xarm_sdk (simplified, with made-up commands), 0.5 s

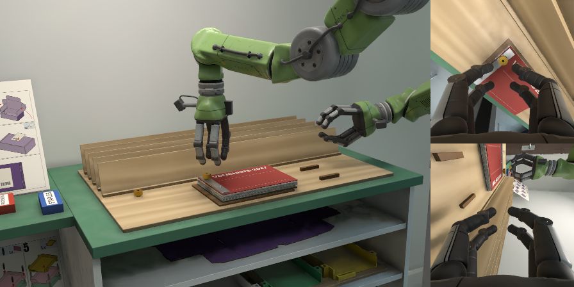R 445 -37 931, 26 94 -21, 1 22 98, 19, tips 18 -17 147, 18 17 147, -18 17 147, -18 -18 147. L 420 306 914, 0 0 -100, 73 -69 0, 30, tips 19 23 146, 18 -23 147, -18 -22 146, -18 23 146. Base. Camera -649 799 1257, 88 -41 -25, -43 -90 -3
right.set_servo_cartesian([444.7, -37.3, 930.7, 102.2, 2.8, 165.0])
right.set_gripper_position(126)
right.move_thumb(18.1, -17.3, 146.8)
right.move_index(18.4, 17.5, 146.6)
right.move_middle(-18.4, 17.4, 146.9)
right.move_ring(-18.4, -17.6, 147.0)
left.set_servo_cartesian([419.7, 305.9, 914.4, -179.9, -0.1, 46.5])
left.set_gripper_position(202)
left.move_thumb(18.8, 23.0, 146.4)
left.move_index(18.4, -23.0, 146.6)
left.move_middle(-18.4, -22.3, 146.3)
left.move_ring(-18.4, 22.6, 146.5)
base.move(0.0, 0.0, 0.0)

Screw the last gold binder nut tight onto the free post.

right.set_servo_cartesian([444.7, -37.1, 930.7, 102.2, 2.8, 165.0])
right.set_gripper_position(128)
right.move_thumb(18.1, -17.1, 146.3)
right.move_index(18.4, 17.7, 146.6)
right.move_middle(-18.4, 17.3, 146.9)
right.move_ring(-18.4, -17.3, 146.9)
left.set_servo_cartesian([439.5, 308.9, 939.9, -179.9, -0.1, 107.6])
left.set_gripper_position(200)
left.move_thumb(18.8, 22.8, 146.4)
left.move_index(18.4, -22.3, 146.6)
left.move_middle(-18.4, -22.1, 146.3)
left.move_ring(-18.4, 22.1, 146.4)
base.move(-0.2, 0.1, 0.0)
